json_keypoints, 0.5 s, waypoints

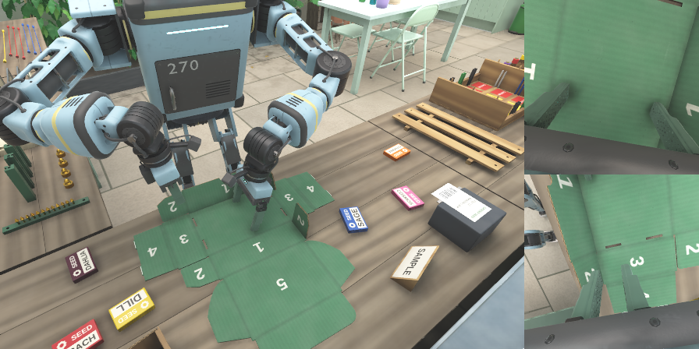R 478 -174 112, 0 15 -99, 100 10 1, 26. L 513 -15 17, 2 -26 -97, -100 -8 0, 105. Base. Camera 1037 -188 634, -69 29 -66, 39 92 0
{"right": {"points": [478.7, -192.6, 230.7, 455.6, -176.5, 111.8, 501.1, -172.1, 112.4]}, "left": {"points": [510.7, 16.2, 132.7, 451.0, -19.9, 16.8, 575.5, -10.5, 17.0]}, "base": [0.0, 0.0, 0.000]}

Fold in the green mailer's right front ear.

{"right": {"points": [388.1, -197.7, 183.8, 368.7, -197.3, 63.8, 408.1, -194.2, 63.9]}, "left": {"points": [509.0, 15.7, 119.8, 449.8, -20.0, 3.5, 574.4, -10.5, 4.3]}, "base": [0.1, -0.1, 0.000]}
